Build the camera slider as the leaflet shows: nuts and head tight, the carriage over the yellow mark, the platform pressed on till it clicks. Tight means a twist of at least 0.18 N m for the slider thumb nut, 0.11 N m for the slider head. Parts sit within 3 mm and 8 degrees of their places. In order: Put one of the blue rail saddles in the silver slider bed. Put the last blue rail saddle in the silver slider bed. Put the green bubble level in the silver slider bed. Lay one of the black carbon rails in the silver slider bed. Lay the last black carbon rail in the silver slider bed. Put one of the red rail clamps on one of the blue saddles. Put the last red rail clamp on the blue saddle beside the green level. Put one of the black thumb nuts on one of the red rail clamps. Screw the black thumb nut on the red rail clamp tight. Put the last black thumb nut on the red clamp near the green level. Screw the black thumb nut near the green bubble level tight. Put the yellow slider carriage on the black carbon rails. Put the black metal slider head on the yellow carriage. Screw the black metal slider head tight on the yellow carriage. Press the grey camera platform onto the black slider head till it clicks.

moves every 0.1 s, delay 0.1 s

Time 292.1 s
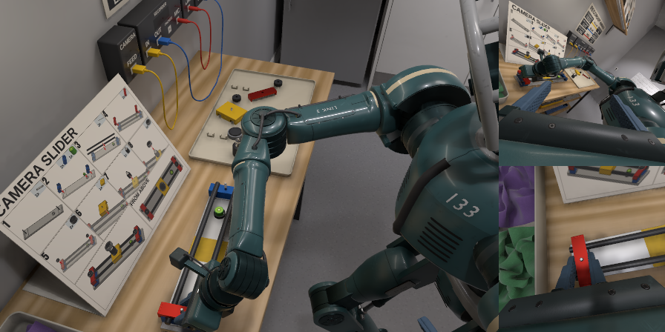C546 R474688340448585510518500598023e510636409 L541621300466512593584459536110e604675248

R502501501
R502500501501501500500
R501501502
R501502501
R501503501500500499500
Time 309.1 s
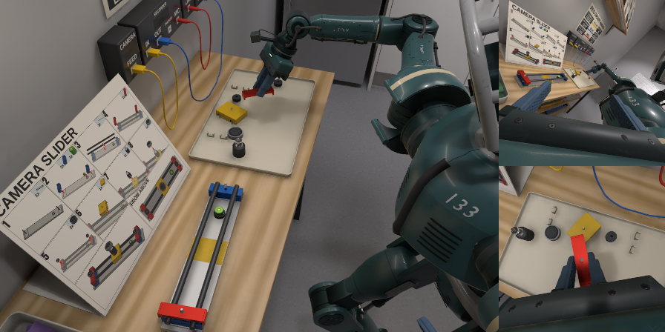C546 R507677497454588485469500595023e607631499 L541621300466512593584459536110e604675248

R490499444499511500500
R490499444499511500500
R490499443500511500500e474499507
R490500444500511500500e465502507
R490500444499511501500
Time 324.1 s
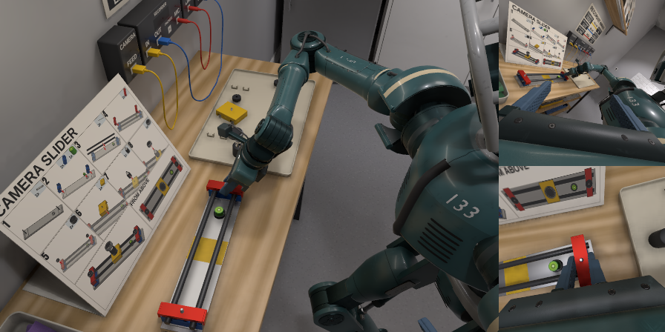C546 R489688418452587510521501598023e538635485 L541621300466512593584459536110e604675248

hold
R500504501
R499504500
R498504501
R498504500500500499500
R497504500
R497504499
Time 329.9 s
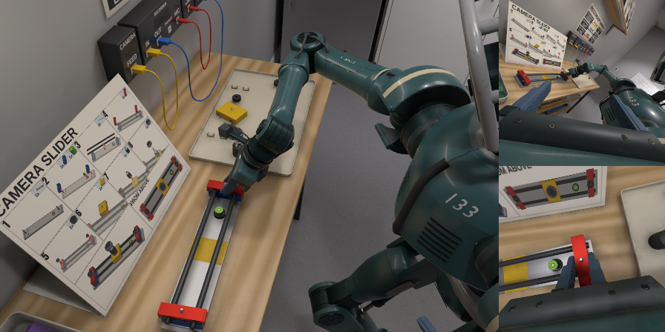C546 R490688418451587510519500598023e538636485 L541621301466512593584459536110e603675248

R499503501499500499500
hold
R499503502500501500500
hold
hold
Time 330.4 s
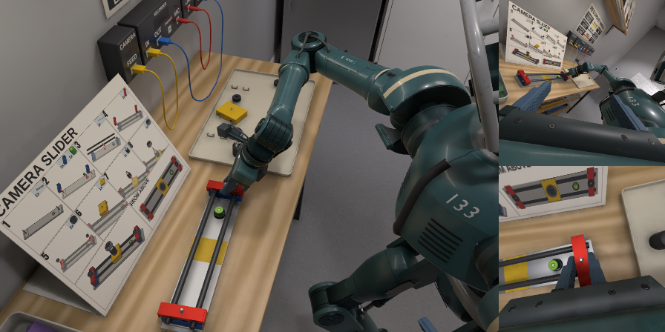C546 R489688418452587509519501598023e539636485 L541621300466512593584459536110e604675248

R499504500
R498504500
R498503501
R498504501500501499500
R499503501500502500500
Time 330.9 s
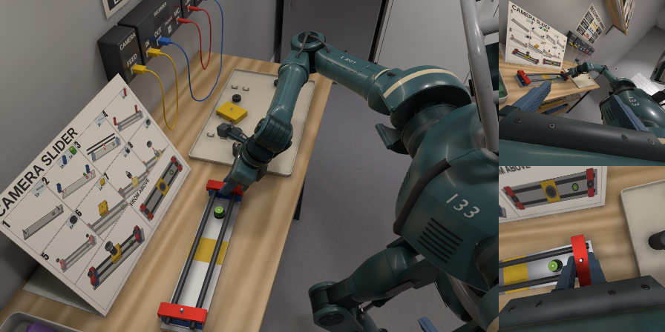C546 R489688418452587509520500598023e538636485 L541621300466512593584459536110e604675248

hold
R498503501500499500500
R498504500500497500500
hold
R498503501
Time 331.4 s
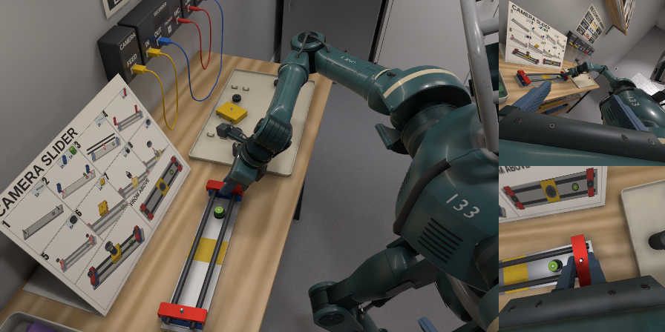C546 R489688418453588509520500598023e538636485 L541621300466512593584459536110e604675248

hold
hold
R500500500
hold
hold
hold
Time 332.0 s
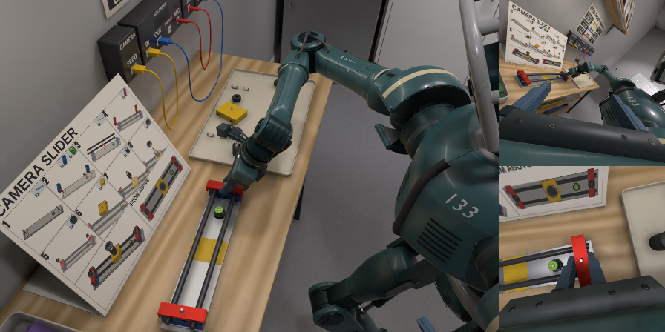C546 R489688418452587509518500598023e539636485 L541621300466512593584459536110e603675248

R499501500500500500515
R499501500500500500513
hold
hold
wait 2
R500489500500502500500
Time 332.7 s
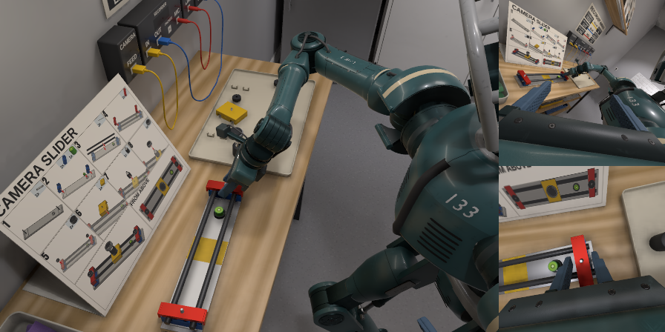C546 R489688418452587509518500598036e539636485 L541621300466512593584459536110e604675248

R499478503500502499507
R499473514499505498500
R501477529499509496500
R502485543498512494500
R503493552497515493500
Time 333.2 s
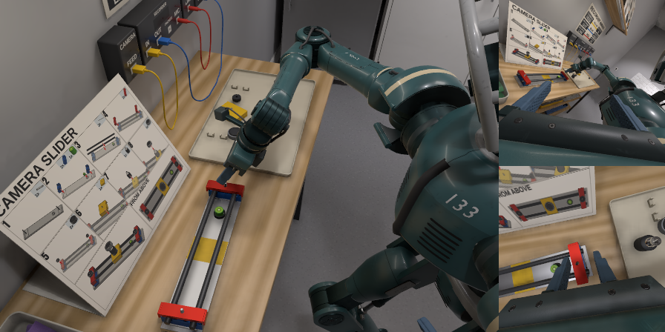C546 R489680422455588511524501597043e542632488 L541621300466512593584458536110e604675248

R504499556497516492500
R504501556497516493500
R504502556497517493500
R504501556496517493500
R504501555496516493500
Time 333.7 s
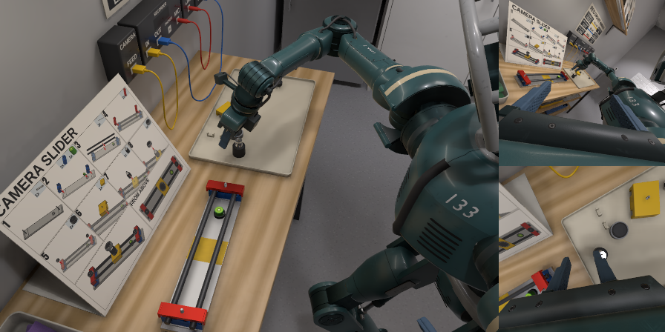C546 R490677452472594516551501586043e558630497 L541621300466512593584459536110e604675248

R504501555495516494500
R503501555495517494500
R503501555495517494500
R503501554494516495500
R504501554494516495500
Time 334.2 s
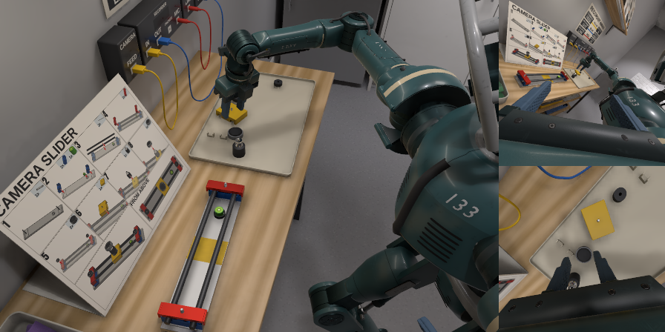C546 R491678480488598513574500567043e568629500 L541621300466512593584459536110e604675248

R504502554494516496500
R503504552494516496500
R503510549494515496500
R502516542495513497500
R501520529497509498500
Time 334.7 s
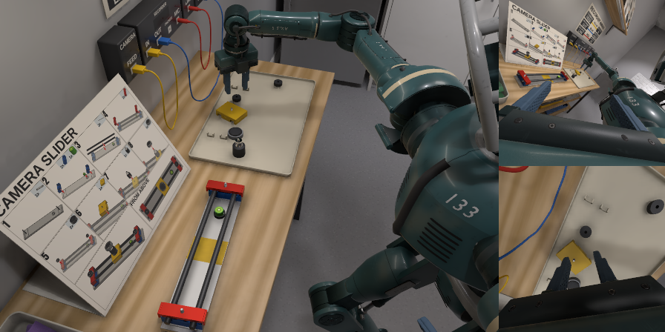C546 R492680507499600503590500543043e568629499 L541621300466512593584459536110e604675248

R500519516499505499500
R500513505
hold
hold
hold
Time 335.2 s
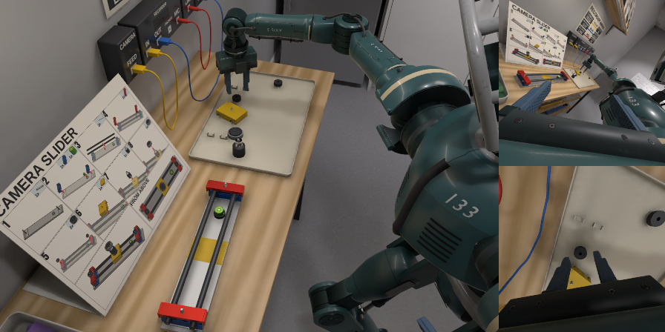C546 R492687515501600500594499535043e565630499 L541621300466512593584458536110e604675248

hold
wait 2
R498510499500499501500
R497520499
R498522499
R499515500500499500500
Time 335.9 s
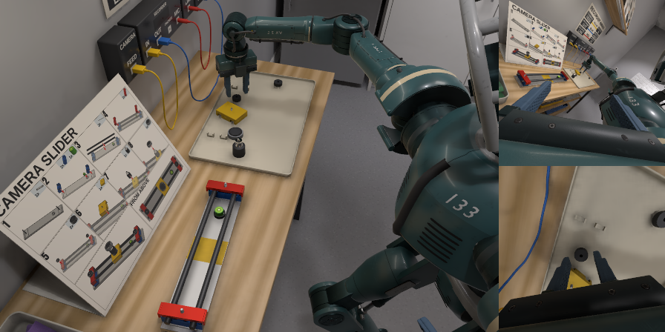C546 R491691515500600500593500536043e565631499 L541621300466512593584459536110e604675248

R500508500
hold
hold
R500500500500500500460
R500500500500500500460
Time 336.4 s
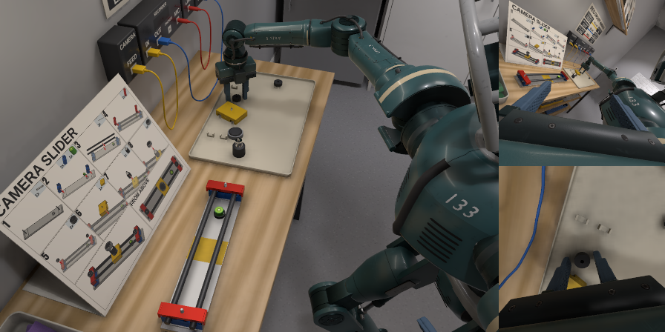C546 R491695515500600500593500537043e564631499 L541621300466512593584459536110e604675248

R500500500500500500460
R500500500500500500467
hold
hold
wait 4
R500487499
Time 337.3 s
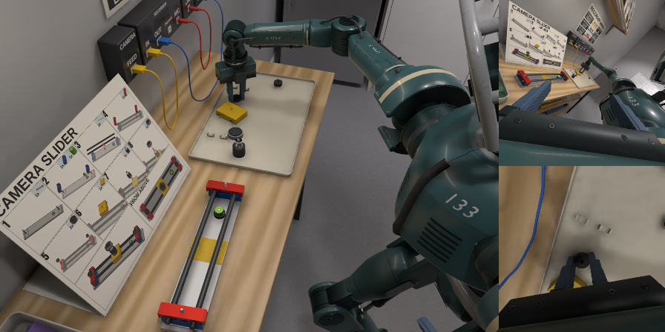C546 R491696515500600500593500537025e564631499 L541621300466512593584459536110e604675248

R500474498
R499466494500498500500
R498467487500495500500
R497473475500490500500
R496482463500486500500
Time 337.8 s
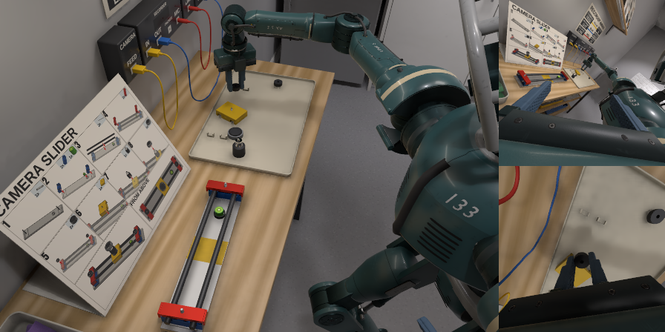C546 R491682511500600500591500541025e565630499 L541621300466512593584459536110e604675248

R494490455500483500500
R494497452499481500500
R494500450499480500500
R494501450499480499500
R493500450500481499500
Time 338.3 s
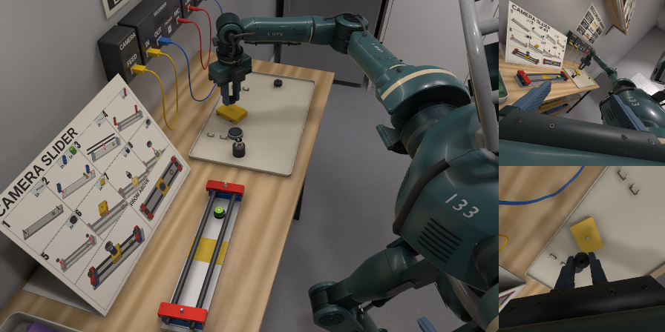C546 R489678487499600500573500569025e564630499 L541621300466512593584459536110e604675248

R493500450500481500500
R494500449500480500500
R494500449499480500500e478502492
R494500449499480500500e477501490
R494499450500480500500e475503488
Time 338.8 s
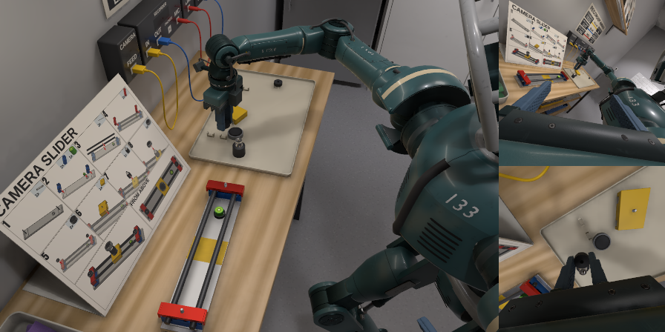C546 R486678461500600500544500590025e555632495 L541621300466512593584459536110e604675248

R494500450500480500500e473503486
R494501450500481500500
R494500449499480500500
R494500449500480500500
R494500450500481500500
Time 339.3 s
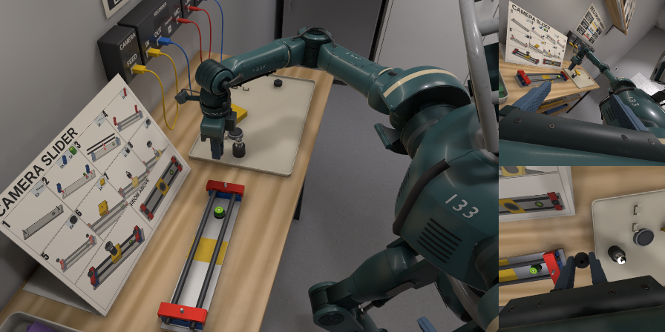C546 R484678435499600500510500600025e541633487 L541621300466512593584459536110e603675248

R494500450500481500500
R494500451500480500500
R494500450500480500500
R494500450500481500500
R495500450500481500500
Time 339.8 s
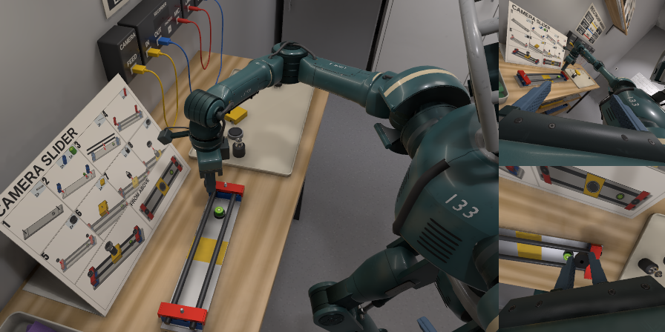C546 R481678409500600500474499597025e525635472 L541621300466512593584459536110e603675248

R495500450500480500500
R494500450499480500500
R494500451499481500500e481495460
R494500450500480500500
R494500449500480501500
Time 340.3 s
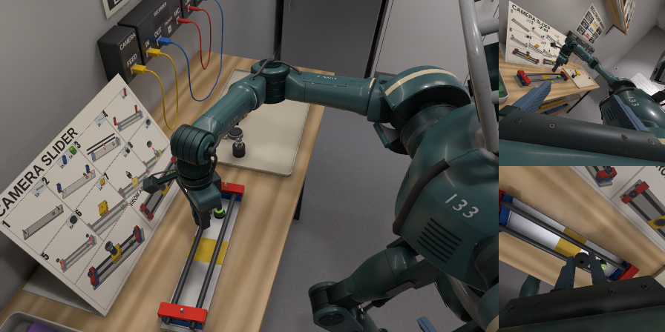C546 R479678383500600500443500582025e514635452 L541621301466512593584459536110e603675248

R495500450500481501500
R495500450500481500500
R494500451500480500500
R494500452500481501500
R495501455500482501500
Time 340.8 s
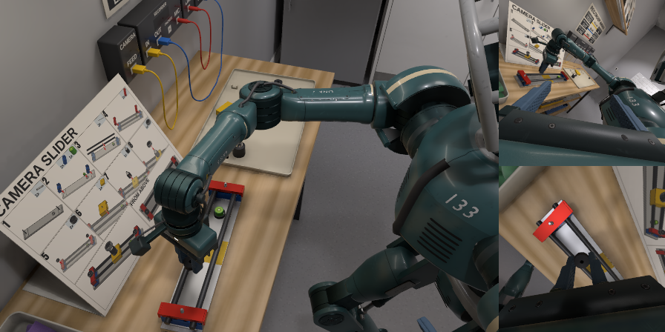C546 R477678357500600500417500556025e508633428 L541621300466512593584459536110e604675248

R496502464500486501500
R497503475500490500500
R498502487499495500500
hold
hold
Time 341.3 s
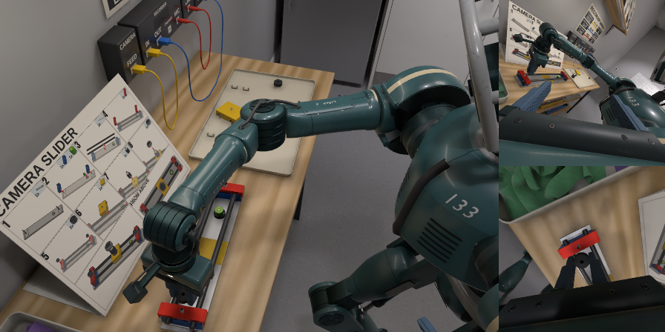C546 R476679343500600500408500540025e510632411 L541621300466512593584459536110e603675248

R500500500500500500500
R500500500
hold
hold
R499500499
R499500497
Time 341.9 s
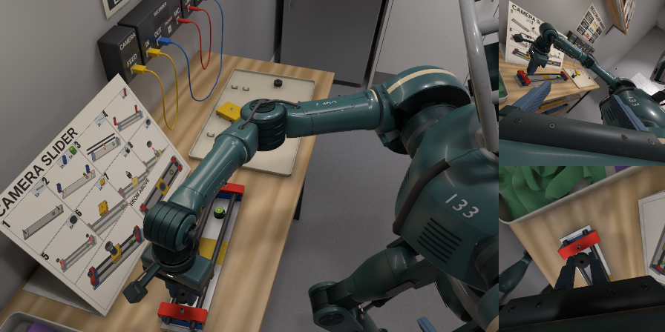C546 R476679343500600500408500540025e510632411 L541621300466512593584459536110e604675248

R499500495
R499501494
R498501494
R499501494
R499501495
